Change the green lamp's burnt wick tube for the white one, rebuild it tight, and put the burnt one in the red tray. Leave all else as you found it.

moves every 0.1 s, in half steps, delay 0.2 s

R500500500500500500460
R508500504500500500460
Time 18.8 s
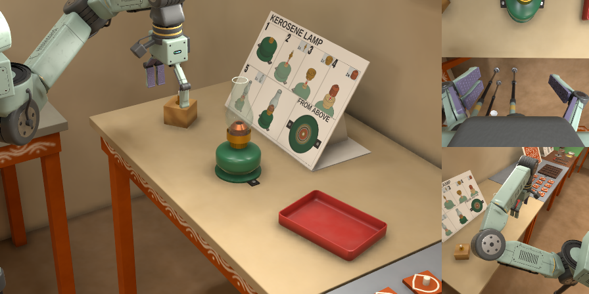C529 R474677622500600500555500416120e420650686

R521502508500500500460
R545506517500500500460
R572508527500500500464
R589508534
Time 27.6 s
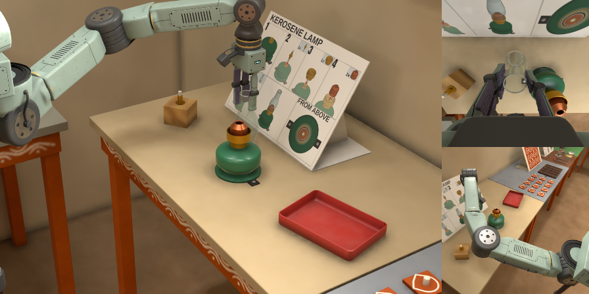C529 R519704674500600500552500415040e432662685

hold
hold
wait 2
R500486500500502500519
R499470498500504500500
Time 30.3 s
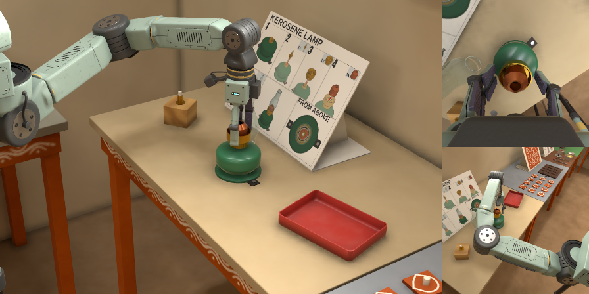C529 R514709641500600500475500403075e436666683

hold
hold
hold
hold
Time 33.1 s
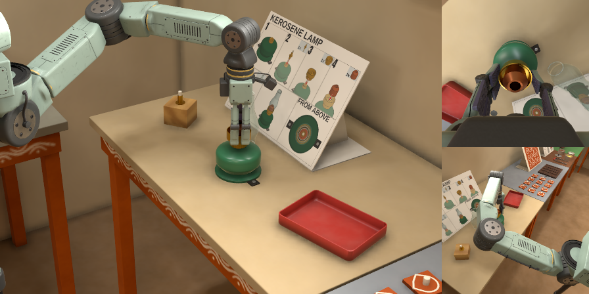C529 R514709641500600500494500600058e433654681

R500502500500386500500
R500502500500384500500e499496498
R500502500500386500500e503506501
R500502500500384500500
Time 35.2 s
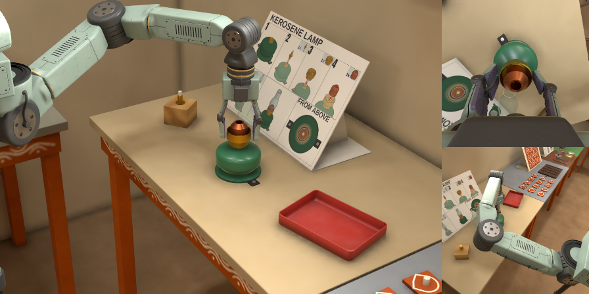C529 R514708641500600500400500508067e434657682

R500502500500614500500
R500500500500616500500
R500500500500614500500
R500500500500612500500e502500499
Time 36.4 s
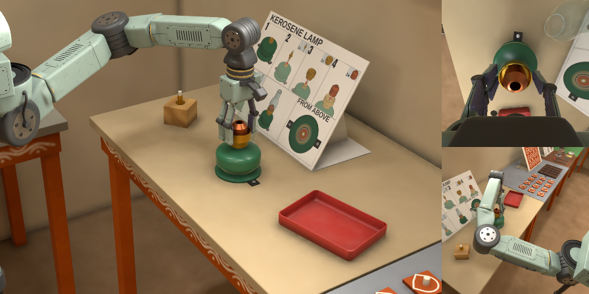C529 R514709641500600500584500554067e436664683

R500500500500614500500e497488499
R500500500500614500500
R500500500500614500500
R500500500500614500500e500500500
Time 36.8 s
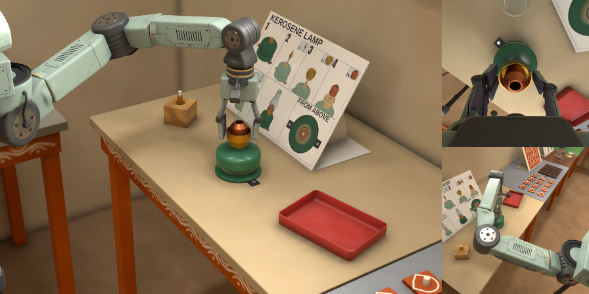C529 R514708641500600500597500474067e436664683

R500500500500614500500e497488499
R500500500500614500500
R500500500500616500500
R500500500500606500500
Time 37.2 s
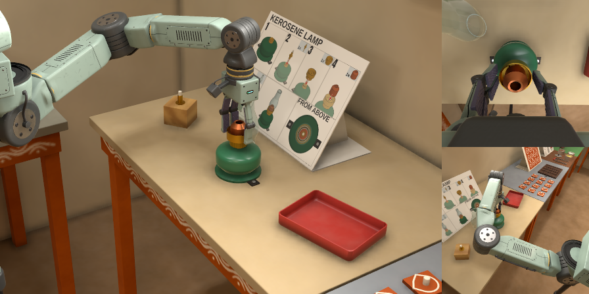C529 R514708641500600500546500411067e436664683

R500500500500568500500
R500500500501524502500
hold
R500500500500500500500
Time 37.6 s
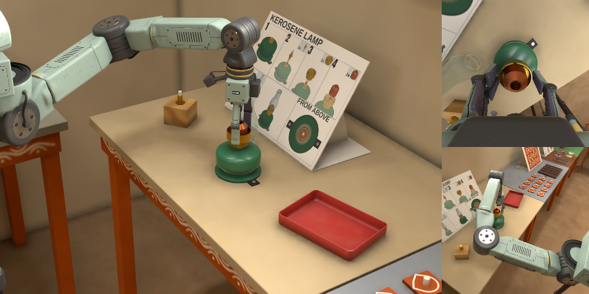C529 R514708641500600500477500403067e436667683

hold
R500500500500500500485
R500500500500498500500
R500500500500492500500
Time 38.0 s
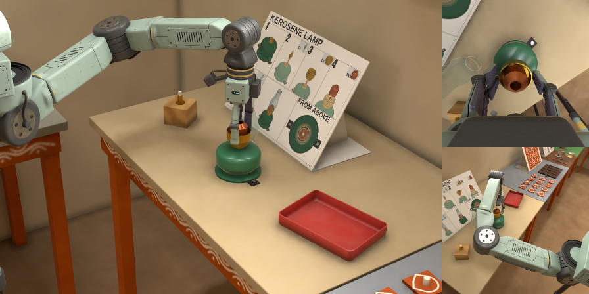C529 R514708641500600500475500403067e436667683

R500500500500474500500
R500500500500450500500
R500500500500422500500
R500500500500398500492
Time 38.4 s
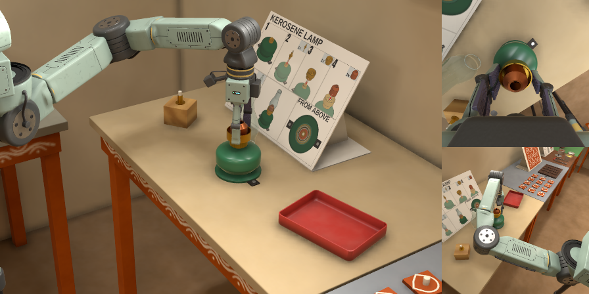C529 R514708641500600500484500401059e436667683

R500500500500390500500
R500500500500386500500
R500502500500386500500
R500502500500384500500
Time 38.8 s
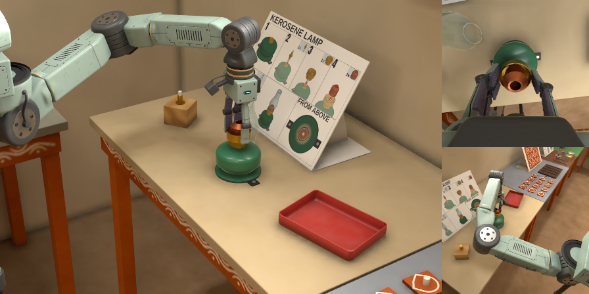C529 R514708641500600500549500413058e435663683

R500502500500386500500
R500502500500386500500
R500502500500384500500
R500502500500384500500
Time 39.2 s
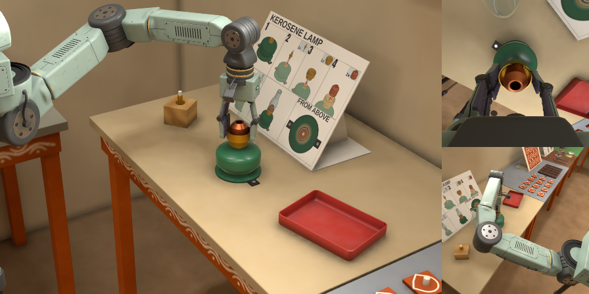C529 R514708641500600500597500477058e434659682

R500502500500386500500e498484494
R500502500501388502500e501498497
R500502500500386500500
R500502500500384500500e501506502
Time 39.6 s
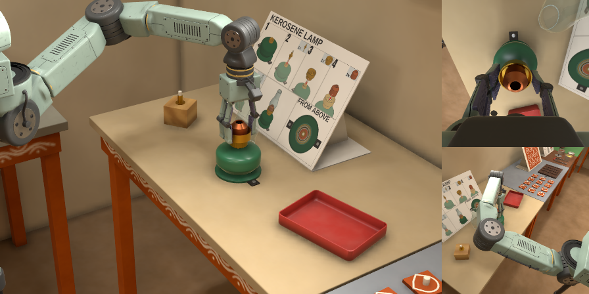C529 R514708641500600500582500557058e433654681

R500502500500388500500
R500502500500386500500
R500502500500386500500e501504502
R500502500500386500500
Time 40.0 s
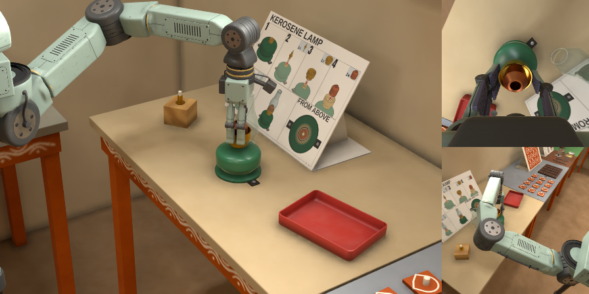C529 R514708641500600500524500597058e433654681

R500502500500388500500e500500500
R500502500500386500500e503508501
R500502500500386500500
R500502500500386500500e500502500
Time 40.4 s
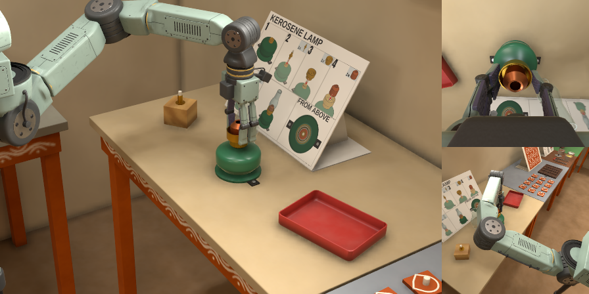C529 R514708641500600500436500577058e433653680

R500502500500386500500e501510504
R500502500500386500500
R500502500500384500500
R500504500500396500500
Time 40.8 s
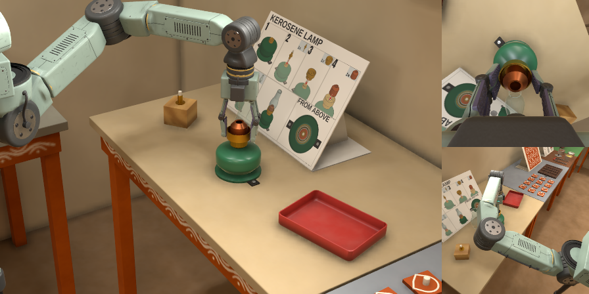C529 R514708641500600500400500505058e433654681

R500504500500432500500
hold
R500504500500496500500
hold
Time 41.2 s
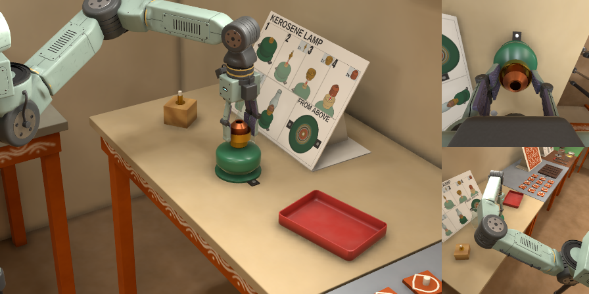C529 R514708641500600500421500439058e432650679

R500504500500502500510
R500502500500504500509
R502500499500508500500
R502496499500526500500
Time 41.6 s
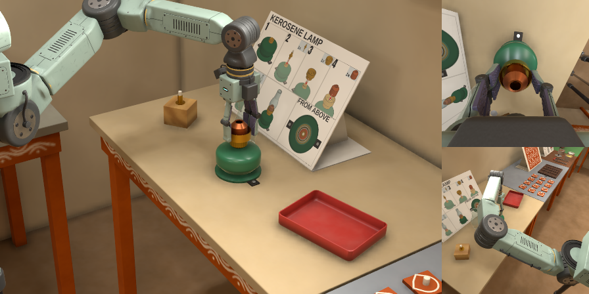C529 R514708641500600500422500437059e432650679

R500498500500550500500
R500500500500578500500
R500500500500600500500
R500500500500612500500
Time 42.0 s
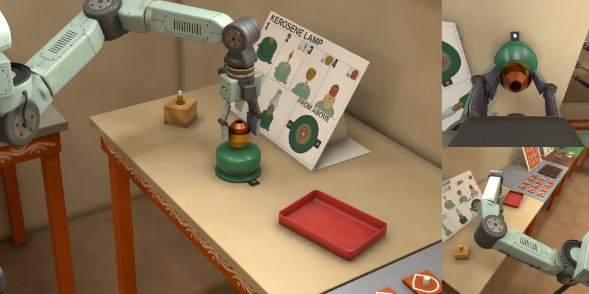C529 R514708641500600500415500448067e432651680

R500500500500614500500
R500500500500616500500
R500500500500614500500
R500500500500614500500
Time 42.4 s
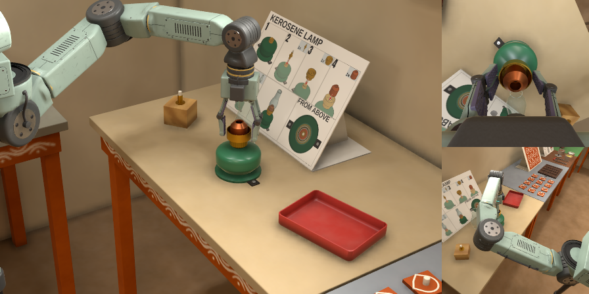C529 R514708641500600500404500528067e434656681

R500502500499612498500e506528506
R500502500500614500500
R500500500500614500500
R500500500500614500500
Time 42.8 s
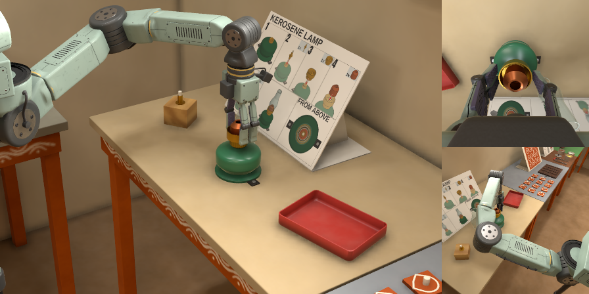C529 R514708641500600500456500590067e435661682

R500500500499614498500e501506502
R500500500500614500500e497492499
R500500500500614500500
R500500500500614500500
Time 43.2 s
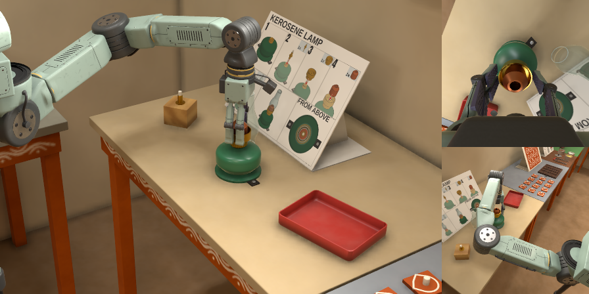C529 R514708641500600500537500593067e436665683

R500500500500616500500e500500500
R500500500500616500500e496488499
R500500500500614500500
R500500500500614500500
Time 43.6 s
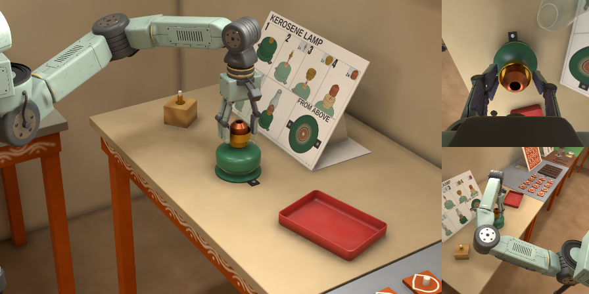C529 R514708641500600500594500535067e436665683

R500500500500614500500e500500500
R500500500500614500500e496488499
R500500500500614500500
R500500500500614500500
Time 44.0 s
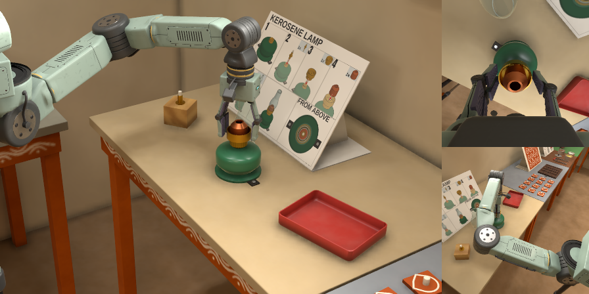C529 R514708641500600500589500454067e436665683

R500500500500616500500e500500500
R500500500500614500500e497490499
R500500500500606500500
R500500500500568500500
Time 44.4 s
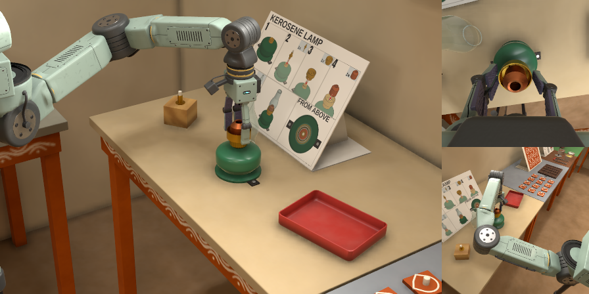C529 R514708641500600500526500403067e436665683

R500500500500528500500
R500500500
hold
R500500500500498500485
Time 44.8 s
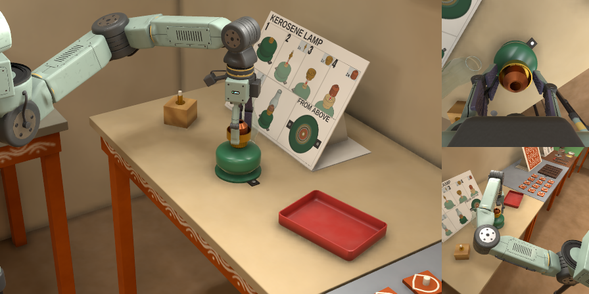C529 R514708641500600500475500403067e436665683

R500500500
R500500500500492500500
R500500500500474500500
R501500502500450500500
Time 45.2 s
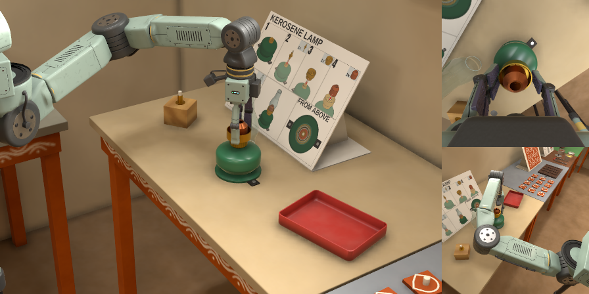C529 R514708641500600500476500403059e436665683

R501500502500422500492
R501500502500398500500
R500502500500390500500
R500502500500386500500
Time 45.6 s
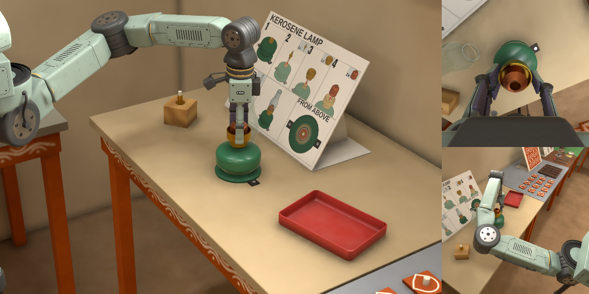C529 R514708641500600500502500400058e435663683

R500502500500388500500
R500502500500386500500
R500502500500386500500e492472494
R500502500500388500500
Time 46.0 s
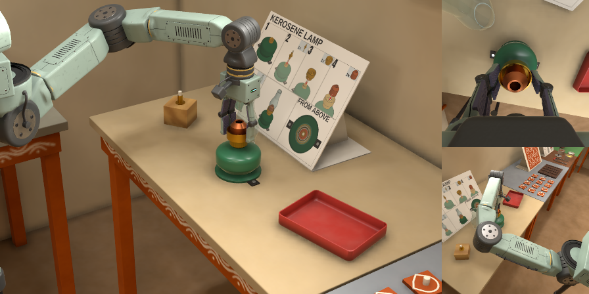C529 R514708641500600500580500440058e434659682

R500502500500384500500e497486497
R500502500500386500500e500500500
R500502500500388500500
R500502500500386500500e501504502
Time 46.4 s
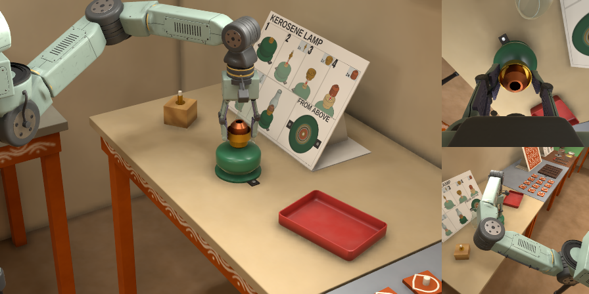C529 R514708641500600500598500519058e433654681

R500502500500384500500
R502502499500386500500e499492496
R502502499500388500500e501506502
R502502499500386500500
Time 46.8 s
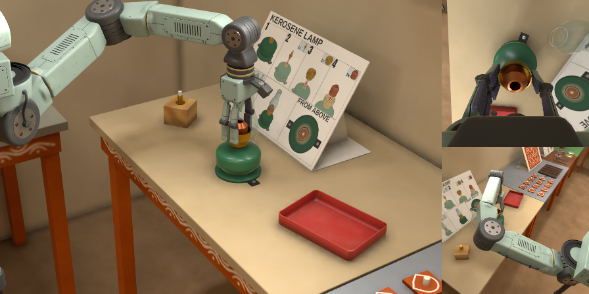C529 R514708641500600500552500585058e433654681

R502502499500386500500e500500500
R502502499500384500500e501508502
R502502499500386500500
R502502499500388500500e500502500
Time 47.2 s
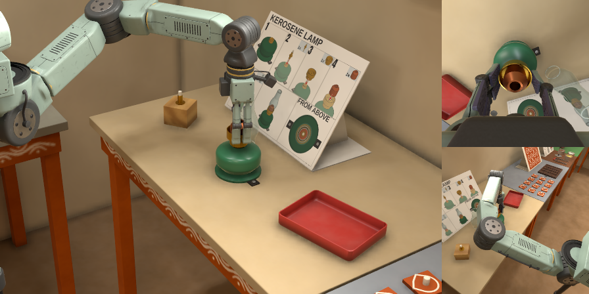C529 R514708641500600500473500596058e433653680

R502502499502384499500e501506502
R503502501502384499500
R503502501500386500500e503504501
R503504501500386500500
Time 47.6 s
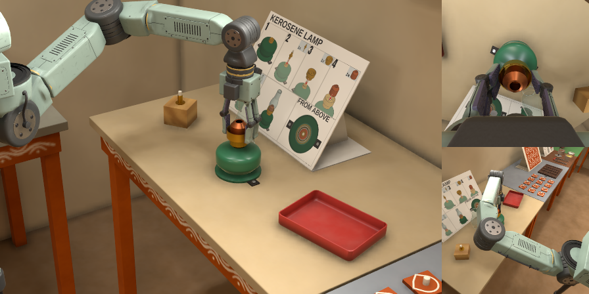C529 R514708641500600500410500544058e433654681

R503504501500386500500e499492496
R503504501500394500500
R503504501500432500500
hold
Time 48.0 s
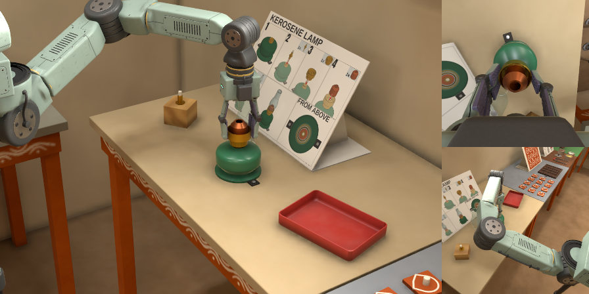C529 R514708641500600500407500463058e433653680

hold
hold
R501502502500502500510
R501502502500508500509
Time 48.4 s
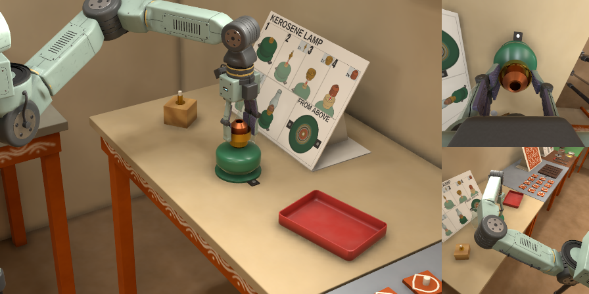C529 R514708641500600500422500437058e432651680

R500500500500526500500
R502498499500548500500
R502498499500578500500
R500500500500600500500
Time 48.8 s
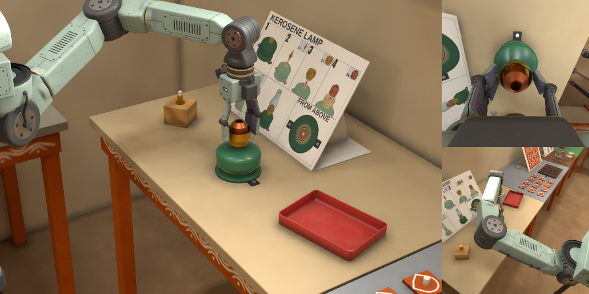C529 R514708641500600500417500444067e432651680

R499500498500610500500
R500500500500612500500
R500500500500610500500
R500502500502612499500
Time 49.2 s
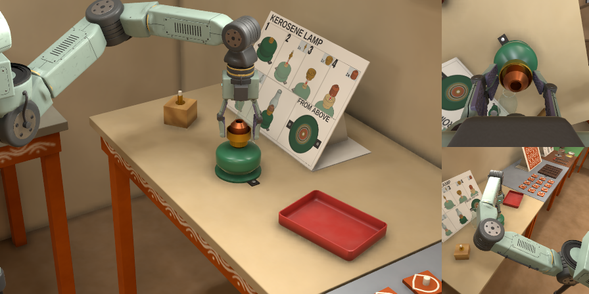C529 R514708641500600500400500507067e433656681

R500500500502612499500e508528506
R500500500500610500500
R500500500500612500500
R500502500500612500500
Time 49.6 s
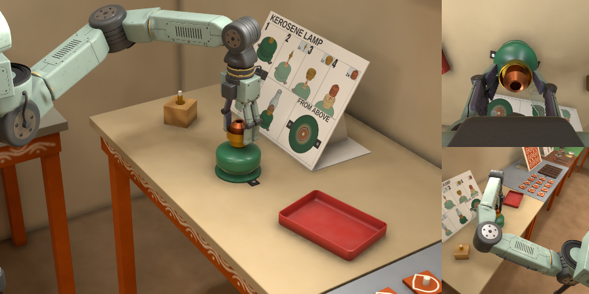C529 R514708641500600500436500577067e435661682

R500500500500610500500
R500500500500606500500e497492499
R500500500500566500500
hold
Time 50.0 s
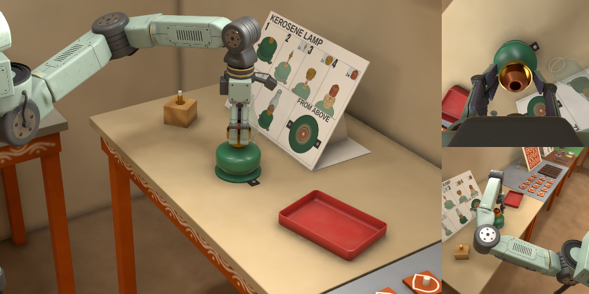C529 R514708641500600500513500599067e436665683

hold
hold
R500500500500498500485
R500500500500492500500
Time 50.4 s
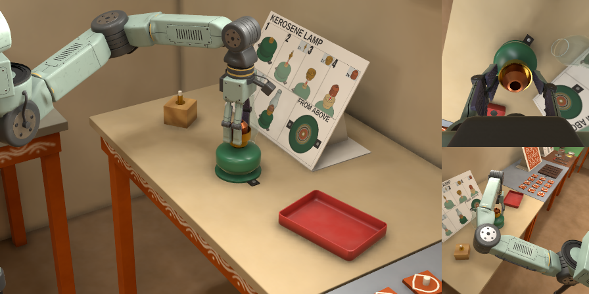C529 R514708641500600500541500591067e436663683

R500500500500476500500
R498500501500454500500
R498500501500426500500
R500500500500406500500
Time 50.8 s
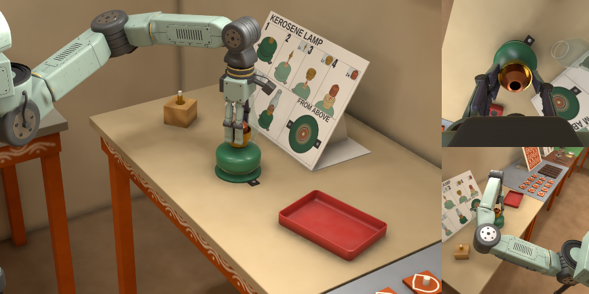C529 R514708641500600500534500594059e436663683

R500500500500396500492
R500500500500394500500
R500500500500394500500
R500500500500392500500
